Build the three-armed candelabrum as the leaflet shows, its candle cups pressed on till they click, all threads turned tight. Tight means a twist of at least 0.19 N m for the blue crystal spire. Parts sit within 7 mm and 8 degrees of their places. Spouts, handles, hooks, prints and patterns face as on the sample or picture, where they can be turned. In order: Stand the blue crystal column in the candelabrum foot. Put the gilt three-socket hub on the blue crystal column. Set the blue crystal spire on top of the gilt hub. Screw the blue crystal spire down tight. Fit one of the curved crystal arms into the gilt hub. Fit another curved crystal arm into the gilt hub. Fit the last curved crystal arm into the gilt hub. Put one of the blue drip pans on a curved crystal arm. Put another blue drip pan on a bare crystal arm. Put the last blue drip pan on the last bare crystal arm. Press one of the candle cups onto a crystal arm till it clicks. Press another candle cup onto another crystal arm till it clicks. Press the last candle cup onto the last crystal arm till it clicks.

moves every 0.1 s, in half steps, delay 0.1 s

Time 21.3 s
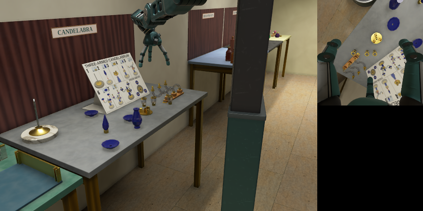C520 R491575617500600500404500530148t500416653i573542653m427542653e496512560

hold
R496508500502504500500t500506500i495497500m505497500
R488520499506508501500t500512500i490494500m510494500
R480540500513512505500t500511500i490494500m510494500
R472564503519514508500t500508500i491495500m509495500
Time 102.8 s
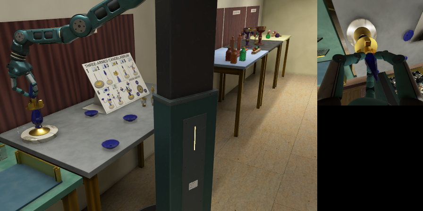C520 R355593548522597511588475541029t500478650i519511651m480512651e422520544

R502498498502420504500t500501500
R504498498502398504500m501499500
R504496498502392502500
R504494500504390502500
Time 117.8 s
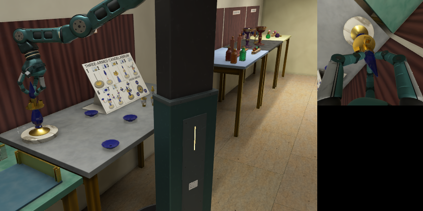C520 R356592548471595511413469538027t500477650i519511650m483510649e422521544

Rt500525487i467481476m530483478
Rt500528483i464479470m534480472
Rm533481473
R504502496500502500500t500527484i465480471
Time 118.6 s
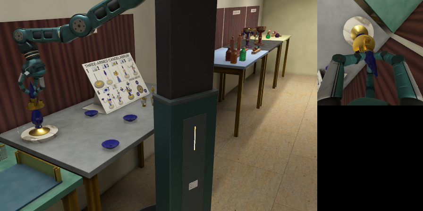C520 R356592548471595512414469541022t500479649i516510650m484509649e422520544

R503520494498526498500
R503526494498536498500
R501526494496548498500
R501526494496556500500
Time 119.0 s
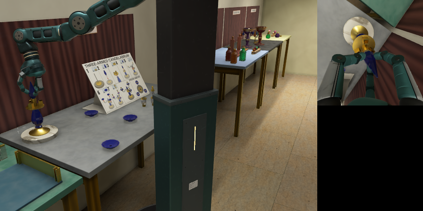C520 R356592548474595517426469560022t500479649i516510650m484509649e421518544

R501526494496560498500
R501526494496560498500
R499526494496562498500
R499526494496562500500
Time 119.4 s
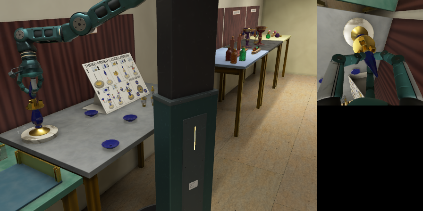C520 R356592548483596524456471585022t500479649i516510650m484509648e422520544

R499524494496560498500
R499524494496560498500
R497526494496562498500
R497524494496562498500
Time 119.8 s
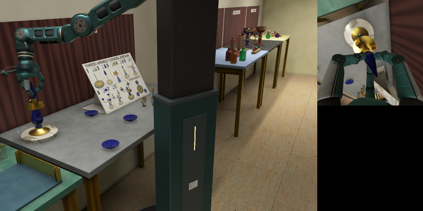C520 R356592548493596527494472596022t500479649i516509650m484509648e422521544

R497524494496562498500
R497524494496564498500
R496524496496564498500
R496524496496564498500
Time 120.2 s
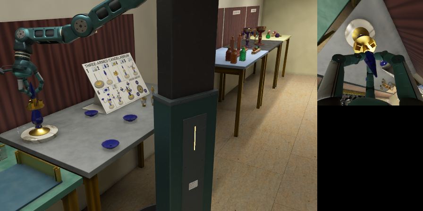C520 R356592548505597525533474591022t500479649i516509649m484509648e422521544

R496524496496564498500
R496524496498564498500
R496524496498566498500
R496524496498566498500
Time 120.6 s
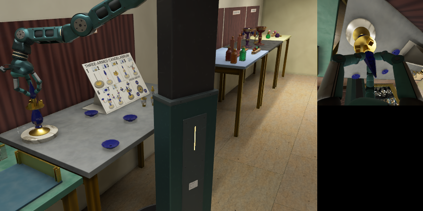C520 R356592548516597520566475570022t500479649i516509649m484509648e422520544

R496524496498566500500
R496524498498564500500
R496524496498550500500
R496524496500534498500
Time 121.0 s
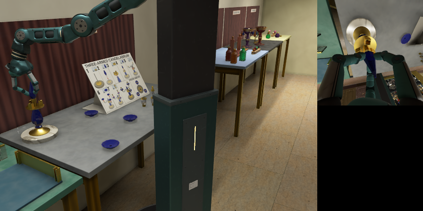C520 R356592548522597511587476542022t500479649i516509649m484509648e422521544

R496524496500526498500
R496524498500524500500
R496524498500524500500
R496524498500524500500
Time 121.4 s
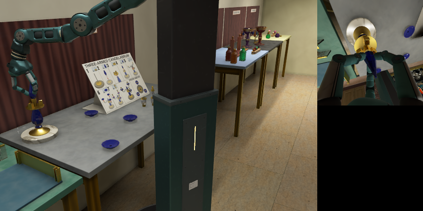C520 R355592548523597509591475533022t500481649i517510649m484509648e422520544

R498524500500520500500
hold
hold
R500526502498532498500
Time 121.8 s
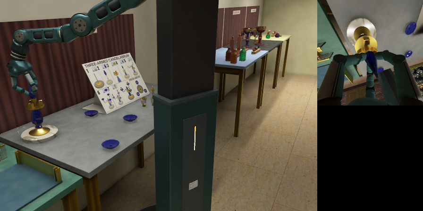C520 R355592548523597509593475529022t500482649i518510649m484509648e422520543

R498530502498550498500
R500530504498542498500
hold
R502528502500512500500
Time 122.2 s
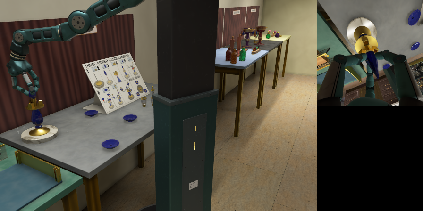C520 R355592547525597503596475511022t500483648i519511649m484509648e420518543

hold
hold
R502510502
R502492500
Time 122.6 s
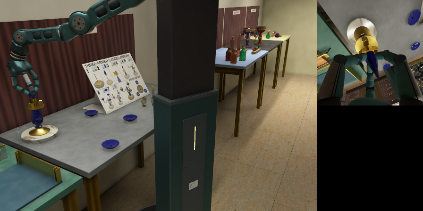C520 R355592547525597504596475511021t500482648i519511649m485509648e421519543

R511482505
R523474510498508502500
R542470520500502502500
R557468527500498502500
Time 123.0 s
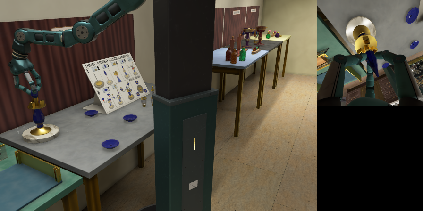C520 R359591550526596503596474510022t500482649i519511650m485509649e428530544

R570460533500494502500
R576466539500492502500i462478469
R578474543500490500500
R580480542500490500500
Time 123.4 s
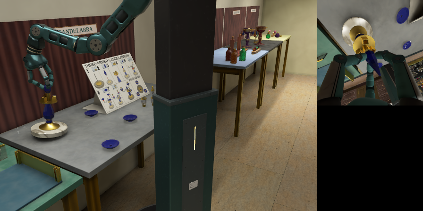C520 R374588557526597504595474515021t500482649i519511651m485509649e441542547

R574482539500490502500
R563486532500490502500
R551494525500492500500t500522486
R538500520500494500500
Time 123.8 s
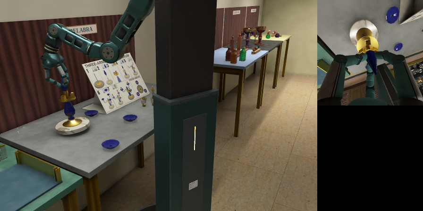C520 R389588565525597506594474521021t500483648i519511651m485509650e451550549

R528504515500496502500
R521506510500496500500
R515502507500498500500
R508502503
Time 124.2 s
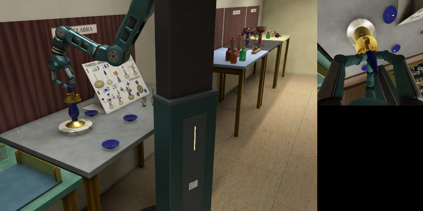C520 R393591567524597506594475524021t500483648i519511651m485509650e456552550

R506502503
hold
hold
R504512504500500498500t500511494i478488487m518489488
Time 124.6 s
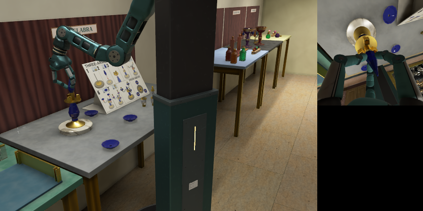C520 R393591567524597507594475524021t500484648i519511651m485509650e456552550

R504508500t500499500i499500500m501500500
R504502500i501500500m499500500
R502500502t500499500i501501500m499500500
R502500504t500499500i501501500m499500500
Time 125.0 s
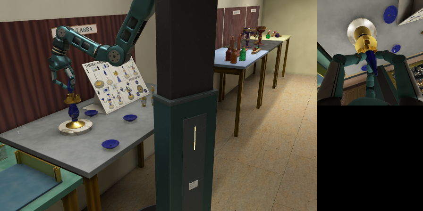C520 R393591566524597507594475524026t500480649i520512652m482510651e455552550

R504498502500498498500t500499500i502501500m499501500
R504492502500500498500t500491501i506504500m493504500
R504480500t500487503i506504501m490506501
R502458500t500489503m492505501
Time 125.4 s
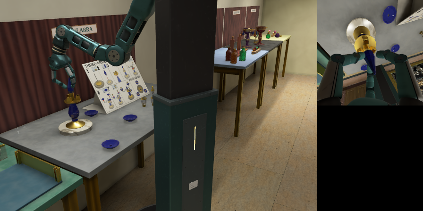C520 R393589567525597507594475524040t500472650i525514652m476514651e455552550

R502438500500502500500t500496502m496502501
R511414507502508502500i502501500
R530406515502518502500
R560442534502526504500
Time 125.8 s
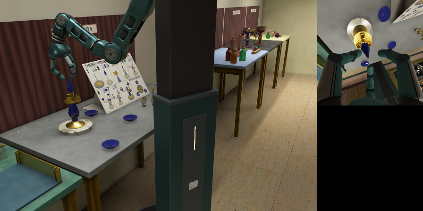C520 R396573568523597506595476518048t500468652i528516652m472516652e451549552

R589496552504532504500
R602538560504534504500
R598556559504532504500
R594566557504532504500
